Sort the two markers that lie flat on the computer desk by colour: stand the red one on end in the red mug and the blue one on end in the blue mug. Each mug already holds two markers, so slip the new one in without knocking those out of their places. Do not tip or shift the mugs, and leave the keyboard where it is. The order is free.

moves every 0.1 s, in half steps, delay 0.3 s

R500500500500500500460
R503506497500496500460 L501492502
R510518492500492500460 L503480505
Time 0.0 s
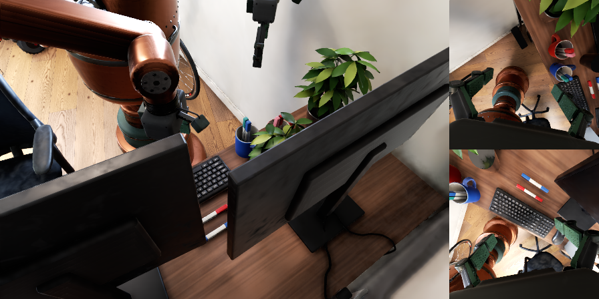C556 R471643343500600500479500402138e388542344 L528638438500600500480500402138e530585527

R525540484498484499460 L506460508500498500500
R540562476498474499460 L508442510498496499500
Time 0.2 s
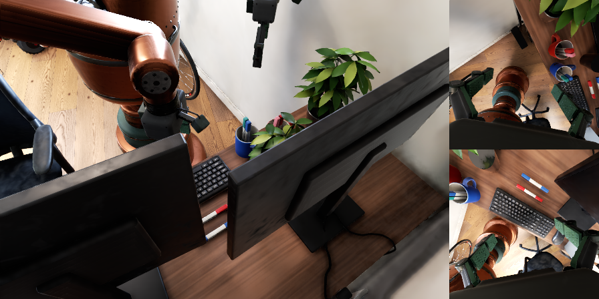C556 R471643342500600500480500402136e388542344 L528638438500600500480500402138e530585527

R553582467496464499460 L509430513
R559592460497460497460 L509426513500496500500e486434513
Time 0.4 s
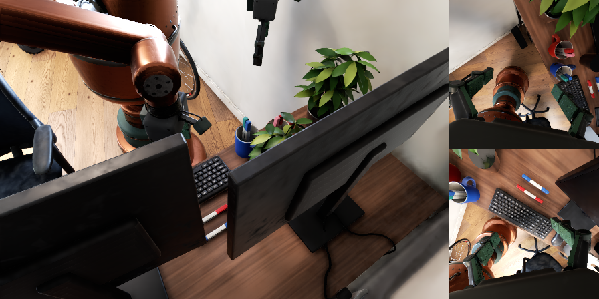C556 R472645342500600500483500402121e389544342 L528636438500600500480500402138e530584527

R561596459497458497460 L509434513500496500500e484430512
R562596457497458497460 L508446510
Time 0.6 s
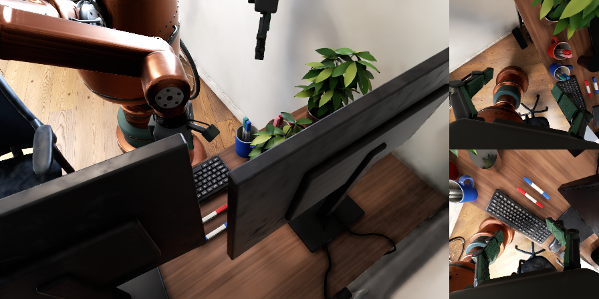C556 R476651339500600499491499400103e392549338 L529631440500600499481499402138e530581528

R561598459495458496460 L502466507
R563598459493458496465
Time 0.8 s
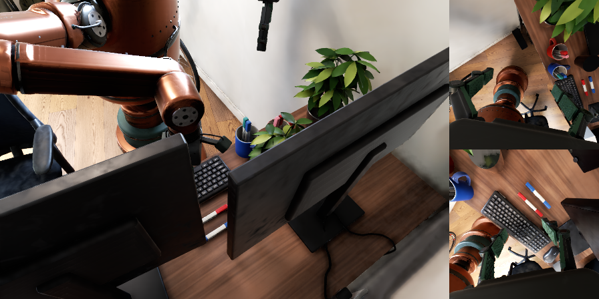C556 R482659335500600499504499400085e396560330 L530624441500600499482499402138e529577529

R566596464490458497500
R567596469490458497500
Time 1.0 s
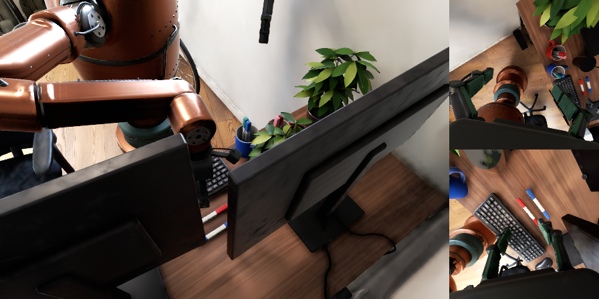C556 R487668331501600499518499402067e400575324 L531620441500600499483499401138e527571530

R560586477490462497500
R546572484493466496500
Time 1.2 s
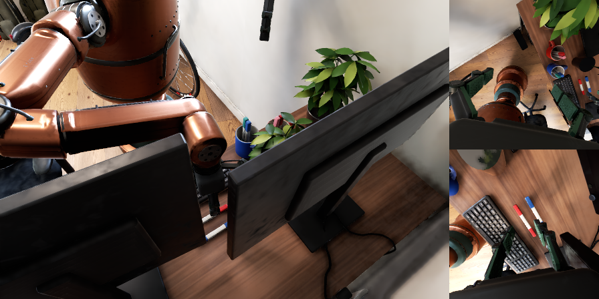C556 R493677327502600497530497405049e403590320 L531619442500600499483499401138e527570530

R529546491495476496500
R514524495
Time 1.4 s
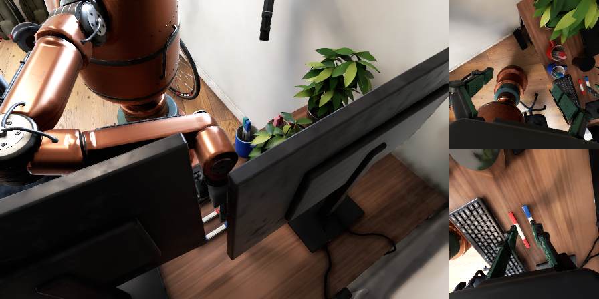C556 R499686325502600495543495410036e408602319 L531618442500600499483499401138e527570530

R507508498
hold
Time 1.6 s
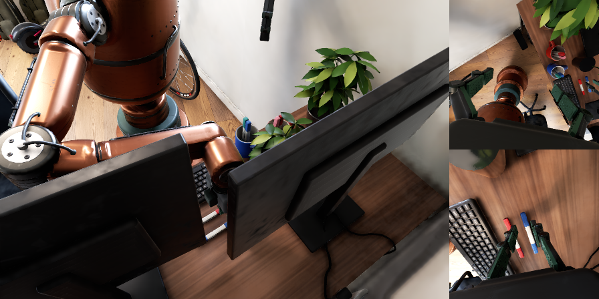C556 R503693323503600494551493415036e412610319 L531619442500600499483499401138e527570530

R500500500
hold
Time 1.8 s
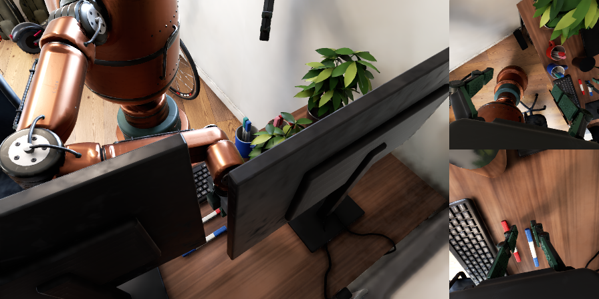C556 R504694323504600493554492416036e413613320 L531619442500600499483499401138e527570530

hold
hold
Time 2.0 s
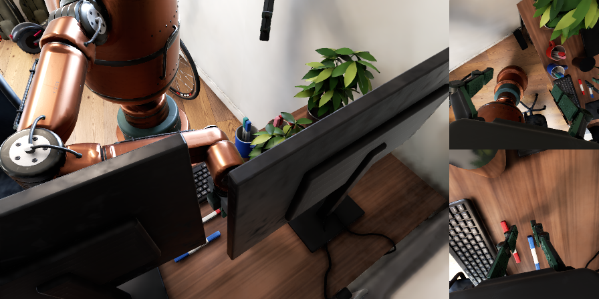C556 R504695323505600493554492416036e413613320 L531619442500600499483499401138e527570530

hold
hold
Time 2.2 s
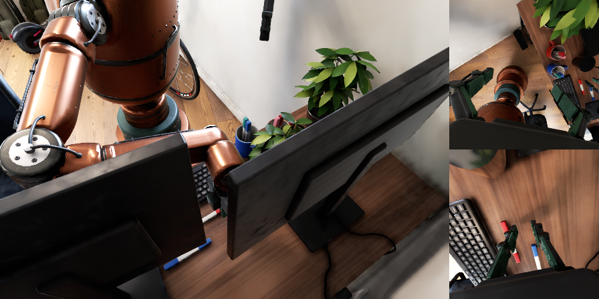C556 R504695323505600493554492416036e413613320 L531619442500600499483499401138e527570530

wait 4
R493496496497500503500
R483492487496500507500
R468486475492502514500
R454482463488502522500
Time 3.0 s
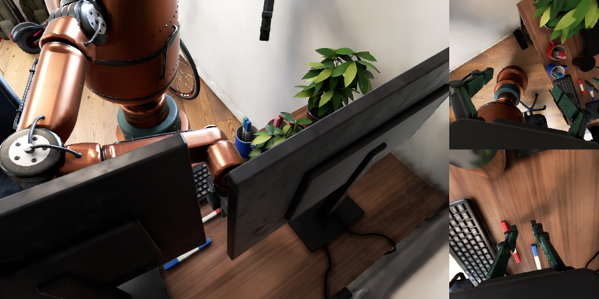C556 R504695323505600493554492416036e413613320 L531619442500600499483499401138e527570530

R442488453482504526500
R439498450480504528500
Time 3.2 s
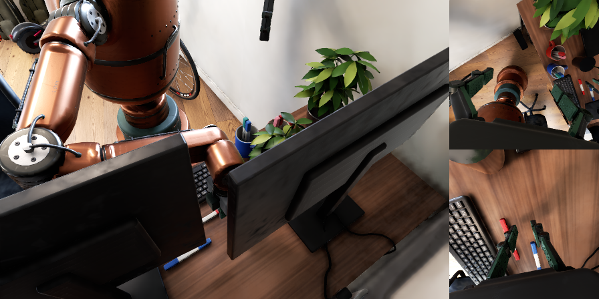C556 R502694321502600491554492416036e413612320 L531619442500600499483499401138e527570530

R446508454482504526500
R458510464484502521500
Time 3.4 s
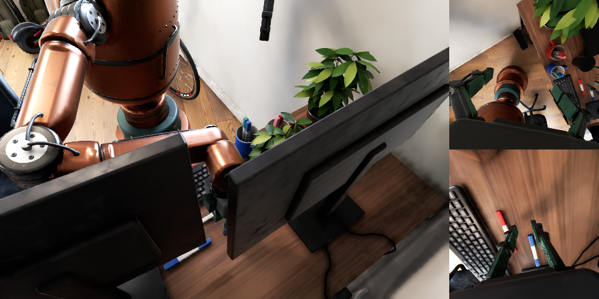C556 R498692318495599487554492416036e413611320 L531619442500600499483499401138e527570530

R475508479
R486504490494500507500
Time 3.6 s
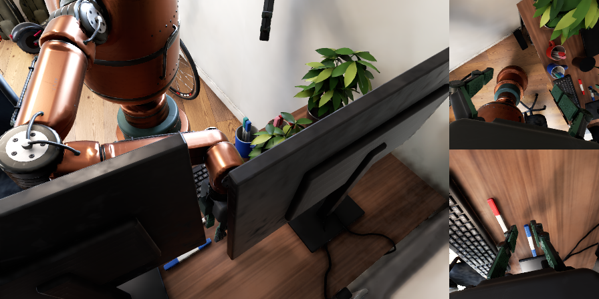C556 R492692313486597481554492416036e413610319 L531619442500600499483499401138e527570530

hold
hold
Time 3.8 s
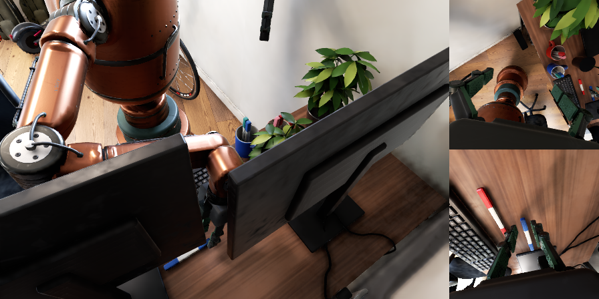C556 R488694310480595477554491416036e414610320 L531619442500600499483499401138e527570530

hold
R498514499500502500493
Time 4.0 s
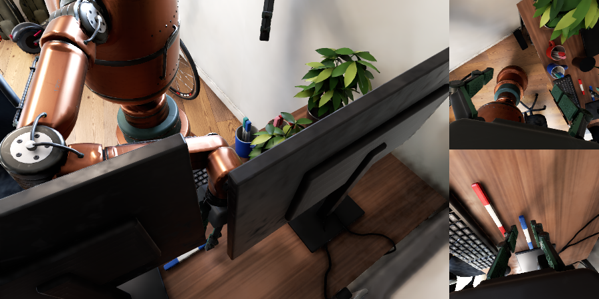C556 R487694309479595476554491416036e414611320 L531619442500600499483499401138e527570530

R496528499500504500488
R494532498
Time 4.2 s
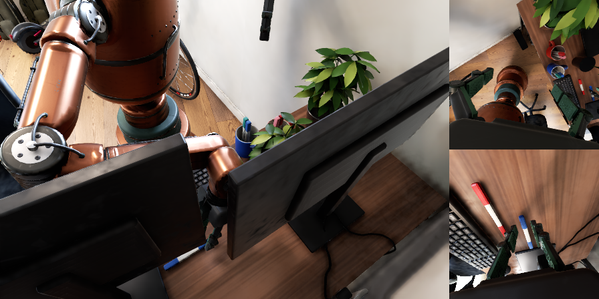C556 R487694309478595476554491416036e414611320 L531619442500600499483499401138e527570530

R497524497
R498514499
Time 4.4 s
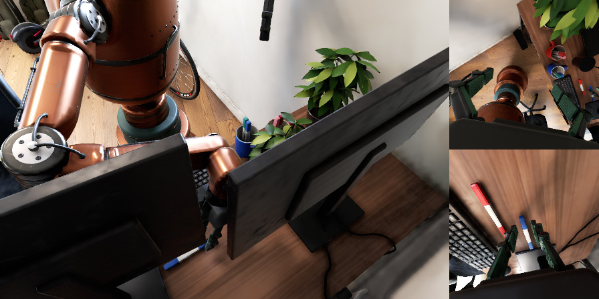C556 R487695309478595476553491416036e414611320 L531619442500600499483499401138e527570530

R499510502
hold
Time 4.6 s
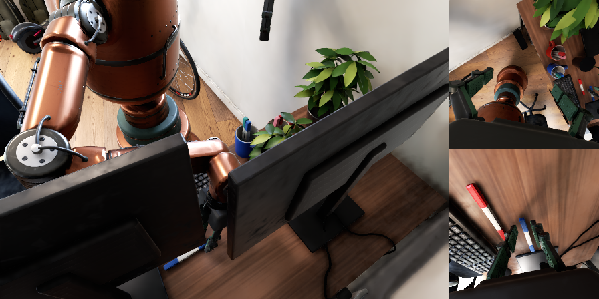C556 R487698309478595477552491415036e415613320 L531619442500600499483499401138e527570530

R500502500
hold
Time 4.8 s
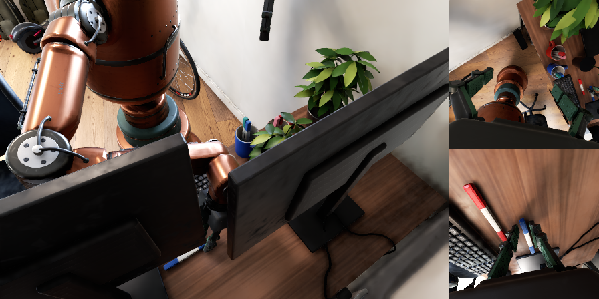C556 R487700309478595477552491415025e415614320 L531619442500600499483499401138e527570530

R498498499500500500476
hold
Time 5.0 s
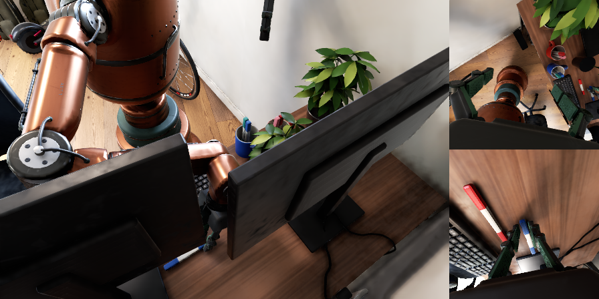C556 R487700309478595477552491415024e415614320 L531619442500600499483499401138e527570530

hold
hold
hold
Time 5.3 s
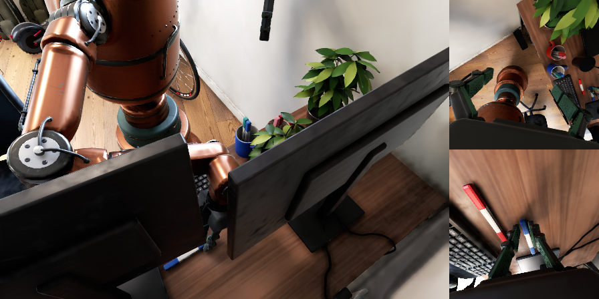C556 R487700309478595476552491415024e415614320 L531619442500600499483499401138e527570530

hold
hold
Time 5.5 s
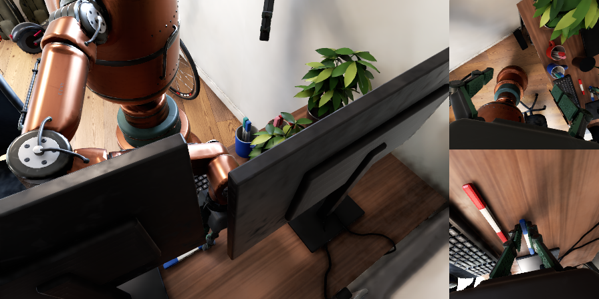C556 R487700309478595477552491415015e415614320 L531619442500600499483499401138e527570530

hold
R503486505501496498500
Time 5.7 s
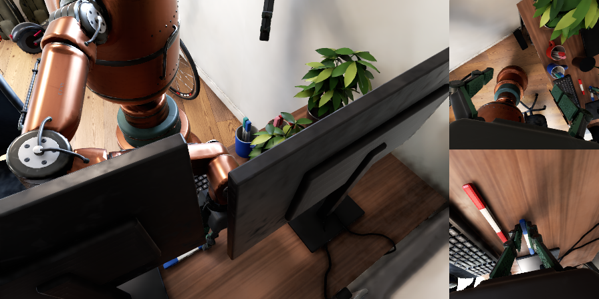C556 R487700309478595477552491415014e415614320 L531619442500600499483499401138e527570530

R509470511502492494500
R521454520501484488500
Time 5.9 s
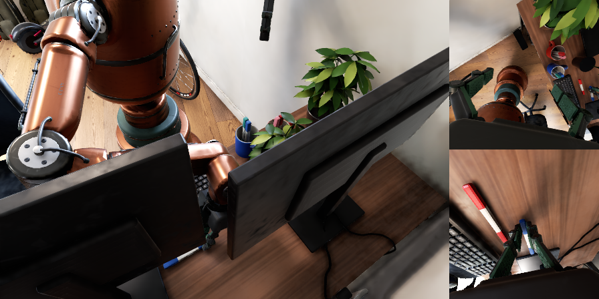C556 R487700309478595477552491415014e415614320 L531619442500600499483499401138e527570530

R531448531503476480500
R540450536505470474500
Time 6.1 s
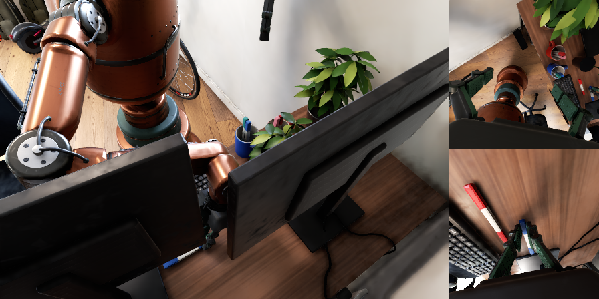C556 R487699309479595476553491416014e415614320 L531619442500600499483499401138e527570530

R544456537506468471500
R546460537507470469500
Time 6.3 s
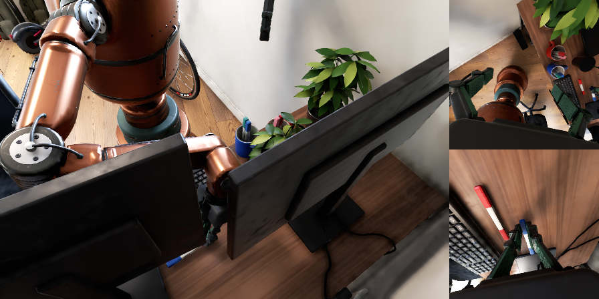C556 R489695311484596476557489419014e413611320 L531619442500600499483499401138e527570530

R546464537507472467500
R544466537507472467500
